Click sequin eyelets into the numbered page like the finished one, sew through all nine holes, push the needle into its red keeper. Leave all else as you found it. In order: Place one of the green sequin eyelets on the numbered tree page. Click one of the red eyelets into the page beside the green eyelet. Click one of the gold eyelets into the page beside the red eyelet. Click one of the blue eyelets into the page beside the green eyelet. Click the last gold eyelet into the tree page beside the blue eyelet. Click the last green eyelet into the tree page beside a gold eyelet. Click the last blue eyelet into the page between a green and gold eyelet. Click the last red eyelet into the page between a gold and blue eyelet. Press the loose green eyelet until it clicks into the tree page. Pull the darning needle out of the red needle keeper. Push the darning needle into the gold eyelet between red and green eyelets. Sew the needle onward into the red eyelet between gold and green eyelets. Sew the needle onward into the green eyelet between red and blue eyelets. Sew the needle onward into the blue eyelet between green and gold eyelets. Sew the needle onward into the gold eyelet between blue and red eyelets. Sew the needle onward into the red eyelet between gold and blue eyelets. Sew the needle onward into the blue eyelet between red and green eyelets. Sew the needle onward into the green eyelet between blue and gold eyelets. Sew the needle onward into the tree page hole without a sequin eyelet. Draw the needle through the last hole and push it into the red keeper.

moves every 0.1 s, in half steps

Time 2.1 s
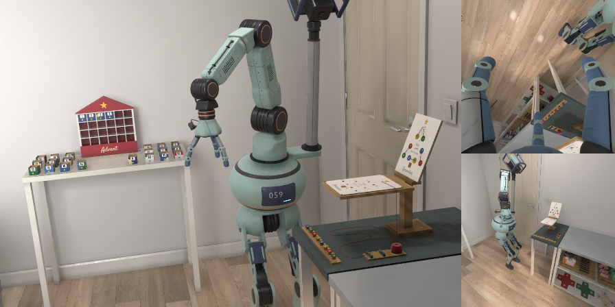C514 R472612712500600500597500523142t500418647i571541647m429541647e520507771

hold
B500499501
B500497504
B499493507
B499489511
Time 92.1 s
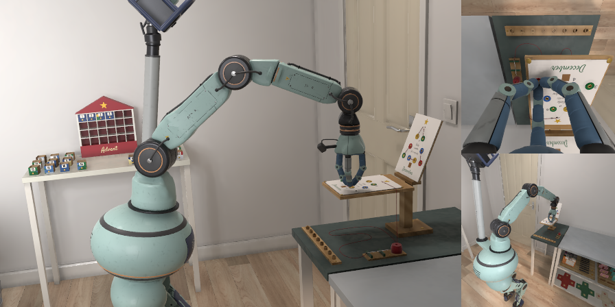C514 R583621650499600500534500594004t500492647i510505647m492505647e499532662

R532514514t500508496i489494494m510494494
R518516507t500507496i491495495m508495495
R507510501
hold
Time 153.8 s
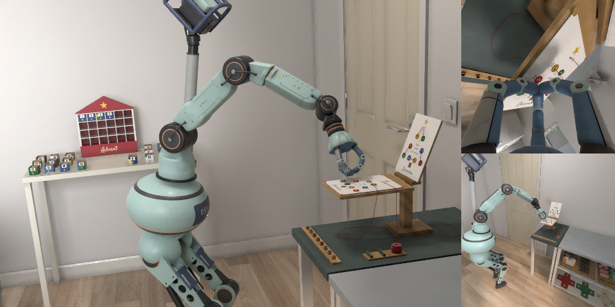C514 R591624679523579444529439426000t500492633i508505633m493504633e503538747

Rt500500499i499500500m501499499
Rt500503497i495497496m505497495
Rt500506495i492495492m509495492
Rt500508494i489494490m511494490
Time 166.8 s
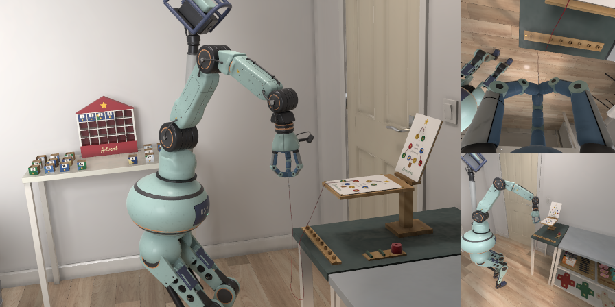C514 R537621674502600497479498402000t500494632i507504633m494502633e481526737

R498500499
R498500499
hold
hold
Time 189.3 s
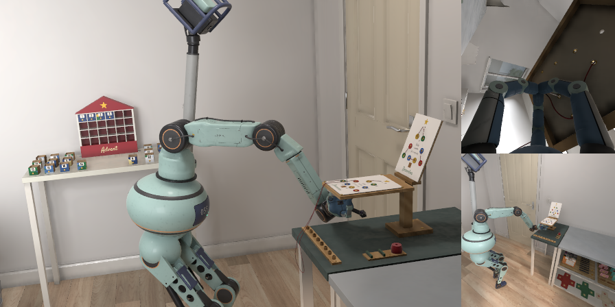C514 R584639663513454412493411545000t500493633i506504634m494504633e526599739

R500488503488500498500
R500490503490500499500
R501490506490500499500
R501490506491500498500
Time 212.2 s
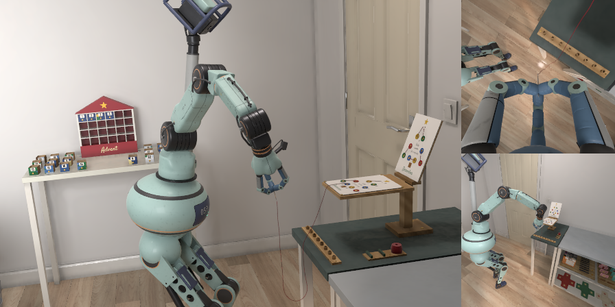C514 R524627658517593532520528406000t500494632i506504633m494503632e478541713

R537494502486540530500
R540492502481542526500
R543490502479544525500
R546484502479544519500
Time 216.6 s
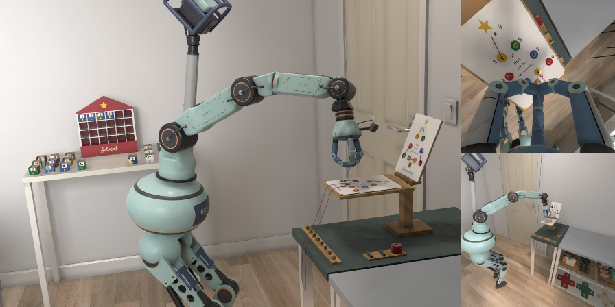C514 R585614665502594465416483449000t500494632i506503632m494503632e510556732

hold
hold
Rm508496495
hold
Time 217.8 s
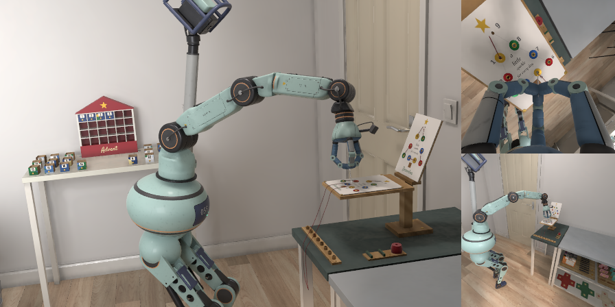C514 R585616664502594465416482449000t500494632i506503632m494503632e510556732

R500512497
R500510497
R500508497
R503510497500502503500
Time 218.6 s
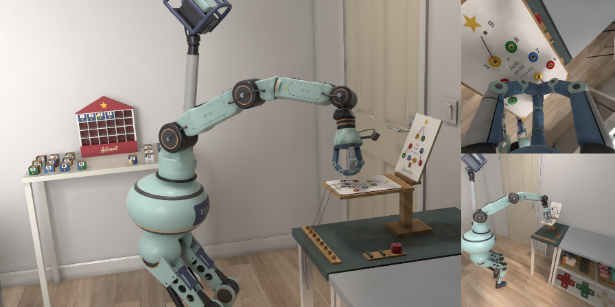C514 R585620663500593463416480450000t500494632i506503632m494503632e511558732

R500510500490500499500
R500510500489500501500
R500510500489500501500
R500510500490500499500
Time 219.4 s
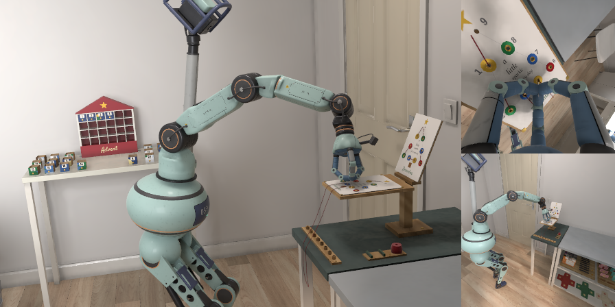C514 R585624662500586449416472454000t500494632i506503632m494503632e510553736

R502502501493500499500
R500502503493500499500
R499502502490500499500
R499502502492500501500
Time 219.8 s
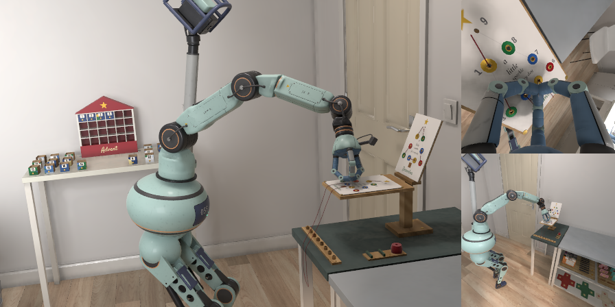C514 R585625663500582443416470456000t500494632i506503632m494503632e510552738

R502500501492500501500
R502502501493500499500
R500502503491500498500
R499502502490500499500
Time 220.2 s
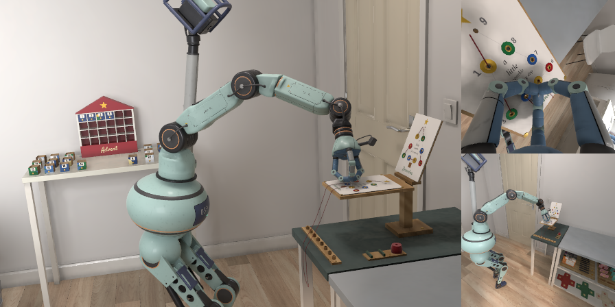C514 R585625663500579438415467458000t500494632i506503632m494503632e510551740

R499502502492500501500
R499502502494502501500
R500502500496502499500
R500500500497500500500
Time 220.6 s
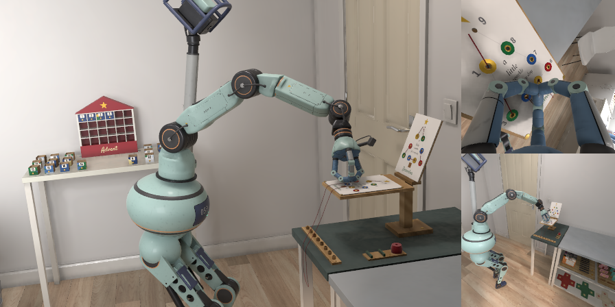C514 R585625663500575434415466460000t500494632i506503632m494503632e511550741

hold
hold
R500502503
Rt500505497i490495492m506497497
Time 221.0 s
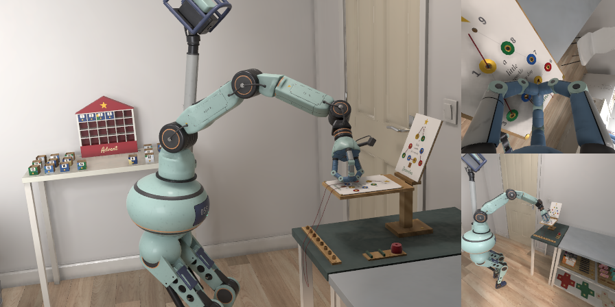C514 R585625663500575434415465460000t500494632i506503632m494503632e511550741

Rt500502499i496498498m502499499
Rt500499500i501500500m499500500
Rt500497500i503501500m497501500
Rt500494499i504502499m496502499
Rt500492500i506504499m493504500
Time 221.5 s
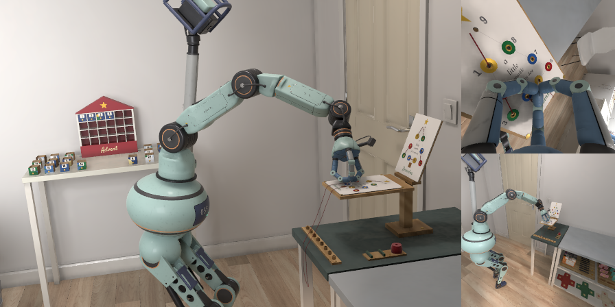C514 R585625663500575434415465460003t500491632i509505633m492504632e511550741

Rt500495501i506504499m495503500
Ri503502500
R500498500
R501488508i499500500
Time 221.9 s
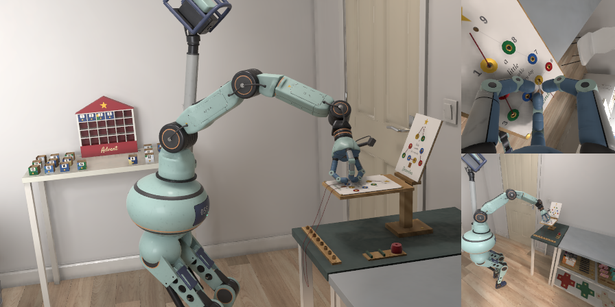C514 R585625663500575434415465460014t500486633i514508632m487507632e511550741

R499478520
R498470530
R500466534499496504500
R499476536494486516500
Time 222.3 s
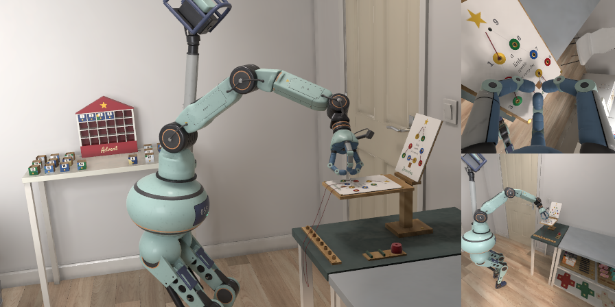C514 R585619669500575434416464459014t500486633i513508632m487507632e509546744

R496490539490476528500
R495500540490472534500
R496500539489470535500
R495502537489470535500
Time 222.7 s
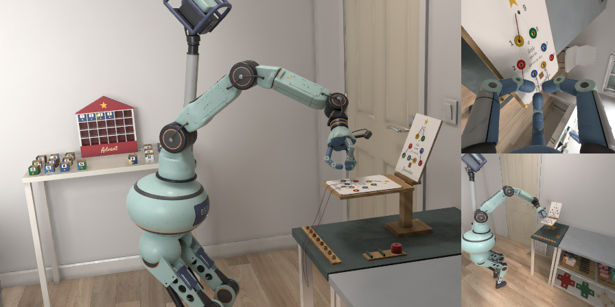C514 R584618678497569427437443448014t500486633i513508632m487507632e509543750

R495502537487470534500
R495502537487470534500
R495502537488470537500
R495502537489470535500
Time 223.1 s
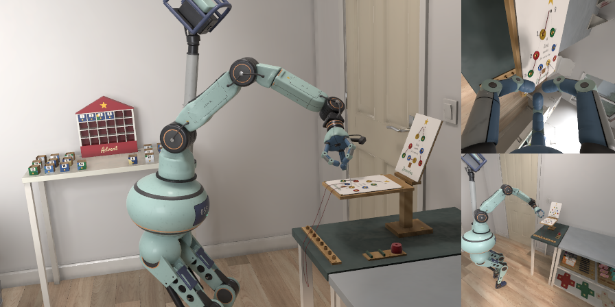C514 R583618686498561420468424443014t500486633i513508632m487507632e508541755

R495506537487470534500
R496518536480474530500
R500532528471482525500
R502554520460490516500
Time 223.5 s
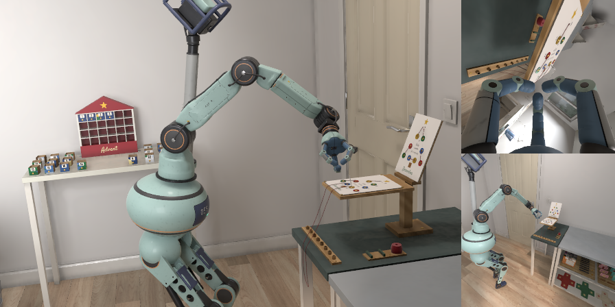C514 R582621693501547412498412453014t500486633i513508632m487507632e510542760

R504568511455496507500
R508576506452498501500
R507574501452500499500
R507564488450500497500
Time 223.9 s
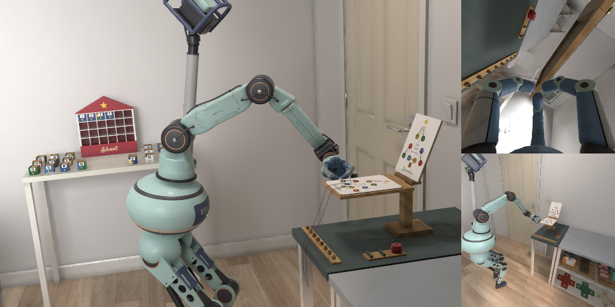C514 R583636694502514401501401486014t500486633i513508632m487507632e524562762

R507550472452498499500
R506540455453498500500
R503526443456500500500
R502510439464500499500t500503498i497498498m503498498
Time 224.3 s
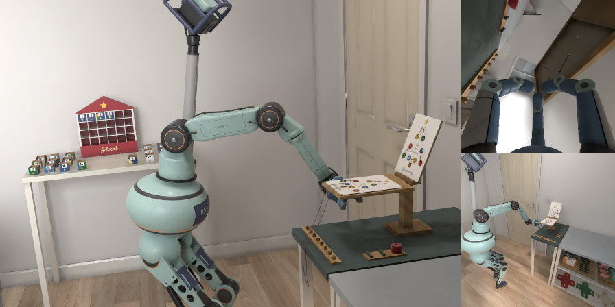C514 R584644685502479402500402521014t500486633i513508632m487507632e530588756

R502496439473500501500t500501500i500499500m500501500
R500488438477500502500t500503498i497498498m504498498
R500484438482498503500t500505497i493496496m507496496
R500482438485500503500t500507495i490495493m510494493
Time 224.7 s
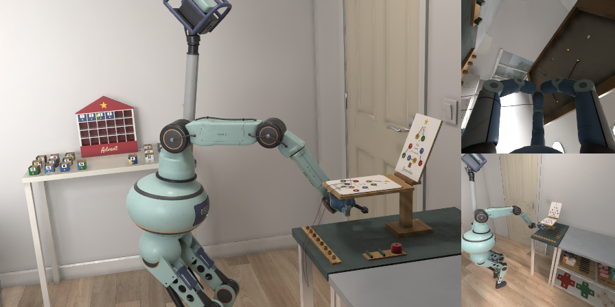C514 R585641672502462408500408538006t500489631i510506630m491505630e529599746

R500482440486500501500t500498502i502501502m498501502
R500486456489498501500
R500490472492498501500
R499496486
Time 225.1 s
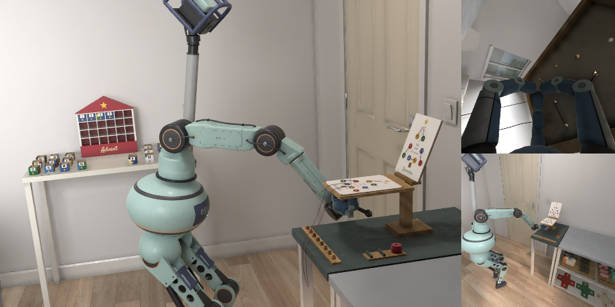C514 R585638662502454411501411546009t500488632i511506632m490506632e526605740

hold
R500500500500500500500
hold
hold
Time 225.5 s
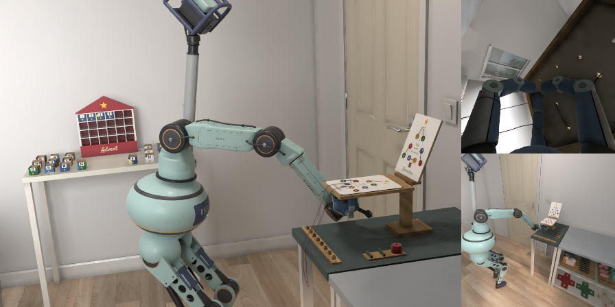C514 R585638661502453412501412547010t500487633i512507632m489506632e526605740

hold
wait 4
R502496488500498497500
R502492478499498494500
R502492478499498494500
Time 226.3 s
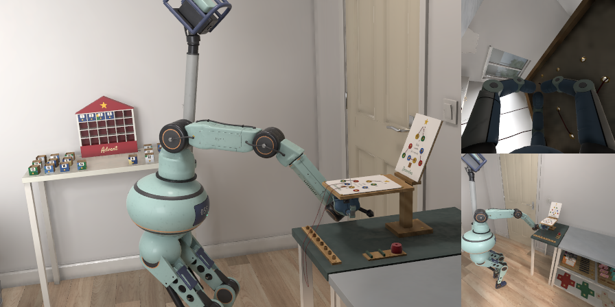C514 R585637659502453412498412547010t500487633i512507632m489506632e526606739

R501492480
R500494484498498499500
R500494487
R501496490
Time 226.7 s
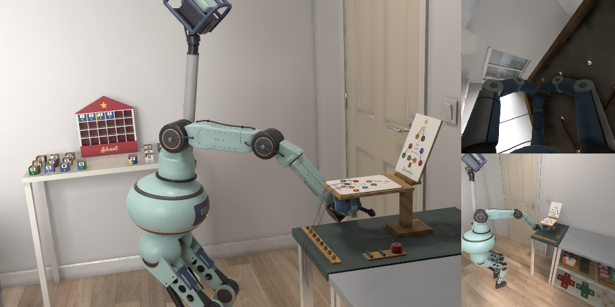C514 R585635655502452412496412547010t500487633i512507632m489506632e525606737

R501496493
hold
hold
R500500500t500505500i496498500m504498500
hold
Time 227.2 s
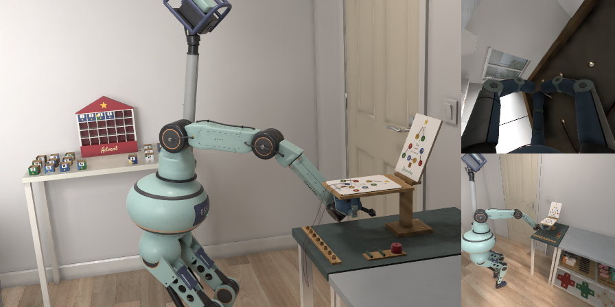C514 R586635654502453412496412547009t500488633i511506632m489506632e525606736

Rt500505500i496498500m504498500
Rt500505500i496498500m504498500
Rt500505500i496498500m504498500
Rt500505500i500499500m501500500
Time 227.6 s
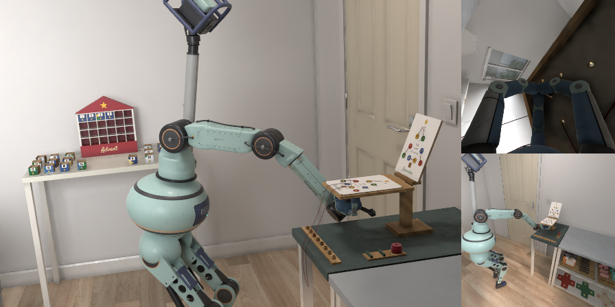C514 R586635655502453412496412547000t500493634i507505633m493505634e525606736

Rt500506499i500500499
Rt500504497i495497497m505496496
Rt500507494i490494493m511493492
Ri491495494m509494494
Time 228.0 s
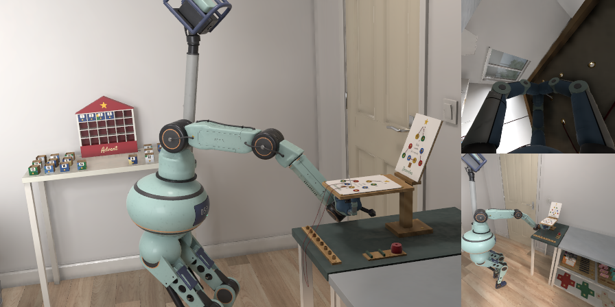C514 R586635655502453412496412547000t500497633i507503633m493503633e525606736

Rt500503497i494497496m506497496
hold
hold
hold
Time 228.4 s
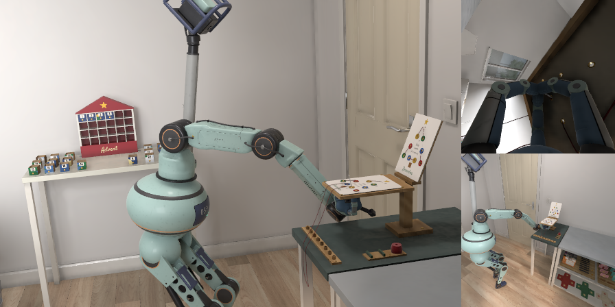C514 R586635655502453412496412547000t500496633i507502633m493504633e525606736

hold
R500500500502502501500
R499500502503502503500
R500502503503500503500
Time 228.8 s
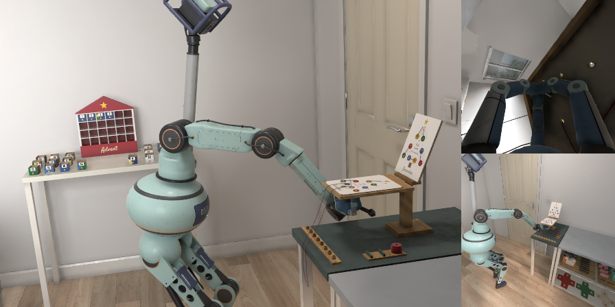C514 R585635655502454411498411546000t500496633i507502633m493504633e525606737

R500502503503502503500
R500502503504502501500
R500500503504502501500t500505497i494498496m507496496
R499500504505502504500t500506496i493497495m508495495
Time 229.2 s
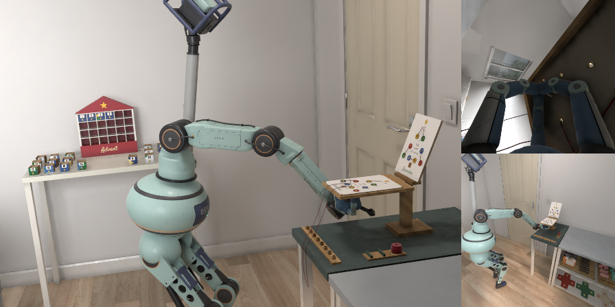C514 R585635655502456410500410544000t500495633i507503633m493504633e525604737

R497504503i492496494m509495494
R498508499503502505500t500507495i491495494
R501510496502504510500t500507494i490495493m510494493
R499512494502504510500t500506495i492496494m508495494
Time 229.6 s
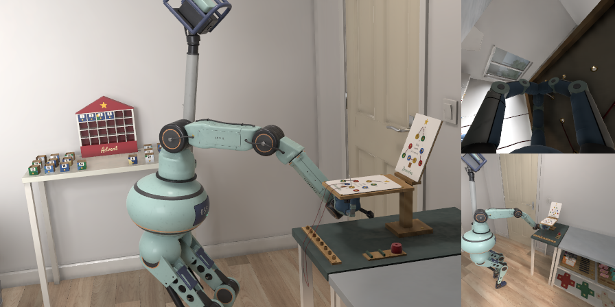C514 R585637655502458409506409542000t500495633i507503633m493504633e525604737

R499514494502504510500t500503497i496499497m504498497
R499514494504504508500t500502498
R498514496505504509500i497499497
R500518497508504509500
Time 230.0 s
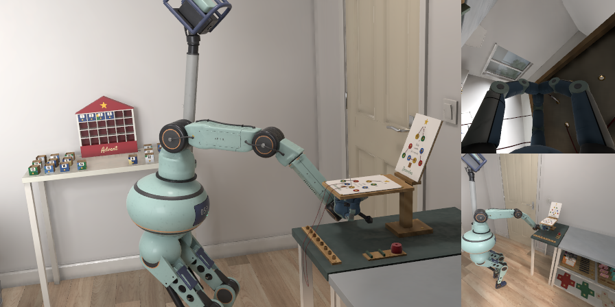C514 R585640654502461408514409539000t500494633i507504633m493504633e525605737

R500520497511504509500
R500520500512502507500t500502498i496499498m504499498
R502518501515502504500
R500516503514502502500
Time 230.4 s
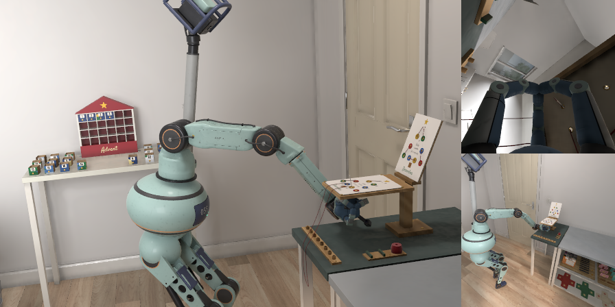C514 R585645654502471404518406529000t500494633i507504633m493504633e526604738

R500516503516500500500
R502516501515500497500t500502498
R505514497514500496500i497499498m503499498
R513510487508500491500
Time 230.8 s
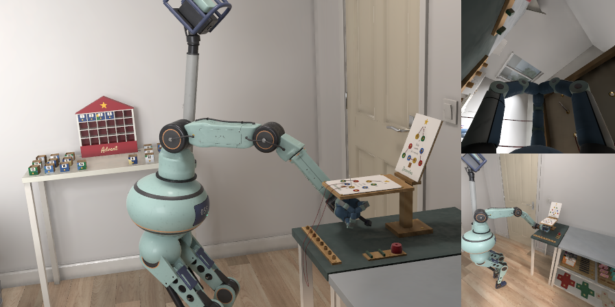C514 R586649654502481402516403519000t500494633i507504633m493504633e526601739

R519506477504500485500
R522504474504500483500t500501498
R522502474501500483500
R518502479502498486500m503500498
